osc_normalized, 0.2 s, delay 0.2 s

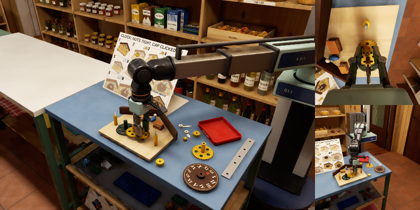R 758 -421 64, 0 0 -100, 100 0 0, 28. Base. Camera 1303 66 621, -67 -52 -53, -61 79 0

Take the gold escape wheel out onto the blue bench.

[0.000, 0.000, 0.000, 0.000, 0.000, 0.000, 0.82, 0.000, 0.000, 0.000]
